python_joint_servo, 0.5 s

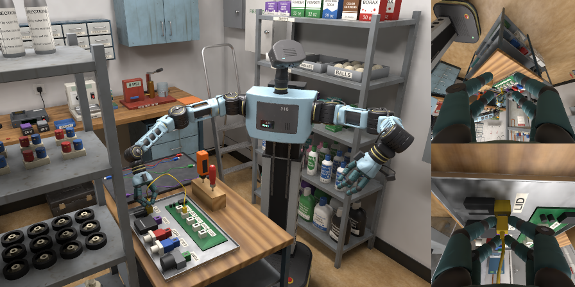R joints 79 57 -96 48 -51 63 12, 593 -428 62, 30 45 -84, -83 56 0, 15, tips 18 -17 130, 19 15 130, -19 7 129, -19 -7 129. L joints 105 50 -96 50 -52 99 9, 565 333 286, 0 -55 -83, 100 5 -3, 32, tips 18 24 131, 19 -24 131, -19 -24 131, -19 24 131. Torso joints 737. Base. Camera 1645 315 884, -85 -35 -40, -37 93 -2
right.servo_j([1.373, 0.996, -1.677, 0.838, -0.885, 1.107, 0.210])
right.gripper.move(0.015)
right.move_thumb(0.018, -0.017, 0.130)
right.move_index(0.019, 0.015, 0.130)
right.move_middle(-0.019, 0.007, 0.129)
right.move_ring(-0.019, -0.007, 0.129)
left.servo_j([1.831, 0.866, -1.672, 0.866, -0.911, 1.724, 0.154])
left.gripper.move(0.032)
left.move_thumb(0.018, 0.024, 0.131)
left.move_index(0.019, -0.024, 0.131)
left.move_middle(-0.019, -0.024, 0.131)
left.move_ring(-0.019, 0.024, 0.131)
torso.move(0.737)
base.move(0.000, 0.000, 0.000)

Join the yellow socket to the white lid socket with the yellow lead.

right.servo_j([1.429, 1.027, -1.677, 0.888, -0.916, 1.138, 0.260])
right.gripper.move(0.023)
right.move_thumb(0.018, -0.019, 0.131)
right.move_index(0.019, 0.020, 0.131)
right.move_middle(-0.019, 0.020, 0.131)
right.move_ring(-0.019, -0.020, 0.131)
left.servo_j([1.831, 0.868, -1.671, 0.868, -0.911, 1.723, 0.155])
left.move_index(0.019, -0.025, 0.131)
